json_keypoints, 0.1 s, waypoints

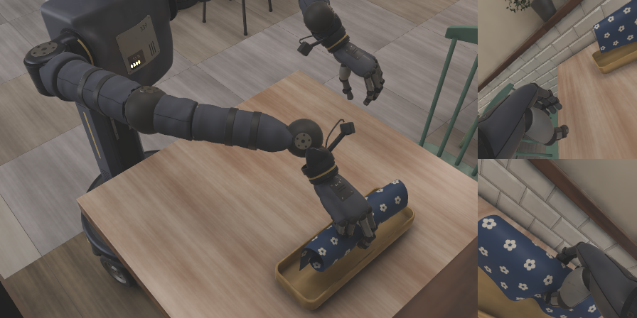R 822 -145 876, 15 -4 -99, 96 -24 16, 50, tips 16 10 124, 23 75 126, 6 76 126, -10 43 56, -22 42 51. L 651 214 895, 17 0 -99, -99 0 -17, 31, tips 15 -24 125, 21 -69 125, 4 -69 125, -13 -70 121, -28 -72 109. Base. Camera 1022 -736 1730, -43 53 -73, 81 59 -5
{"right": {"points": [803.7, -139.7, 994.3, 788.4, -136.3, 870.3, 855.8, -153.2, 881.4], "thumb": [15.8, 10.2, 124.4], "index": [23.2, 75.3, 125.5], "middle": [6.0, 75.9, 126.0], "ring": [-10.3, 43.4, 56.1], "little": [-21.9, 41.8, 51.2]}, "left": {"points": [630.4, 214.2, 1013.5, 625.7, 214.5, 890.9, 675.5, 214.4, 899.4], "thumb": [15.2, -23.6, 124.7], "index": [21.0, -69.4, 125.2], "middle": [3.9, -69.1, 125.1], "ring": [-12.9, -69.9, 121.4], "little": [-28.0, -71.7, 108.9]}, "base": [0.0, 0.0, 0.000]}

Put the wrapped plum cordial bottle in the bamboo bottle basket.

{"right": {"points": [803.2, -139.7, 997.1, 795.8, -137.8, 874.2, 848.9, -151.2, 883.3], "thumb": [17.5, 44.3, 117.4], "index": [21.7, 57.4, 121.6], "middle": [5.5, 58.3, 120.4], "ring": [-10.6, 42.7, 55.6], "little": [-21.0, 41.1, 52.1]}, "left": {"points": [629.6, 214.0, 1014.1, 624.1, 214.1, 891.6, 674.2, 213.9, 899.8], "thumb": [15.2, -23.4, 124.6], "index": [21.0, -69.3, 125.1], "middle": [3.9, -69.0, 125.1], "little": [-27.9, -71.8, 108.9]}, "base": [0.4, 0.0, 0.001]}
